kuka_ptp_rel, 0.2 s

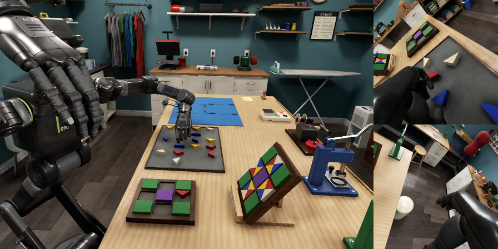R joints 126 45 -76 55 -99 97 -171, 556 -397 418, 0 0 -100, 100 0 0, 96, tips 15 -12 123, 21 106 124, 4 106 125, -13 107 122, -28 104 102. L joints 60 82 -61 108 116 -62 -56, 391 325 35, 1 -4 -100, -31 95 -4, 24, tips 16 -20 106, 16 -74 107, 6 -44 74, -10 -40 66, -21 -39 59. Torso joints 268. Camera 854 -631 540, -38 85 -36, 91 41 2

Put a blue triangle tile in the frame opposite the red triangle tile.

L: PTP_REL {A1 -0.14, A2 -0.10, A3 -0.07, A4 -0.14, A5 -0.06, A6 0.13, A7 -0.15}
L: GRIP(23.9)
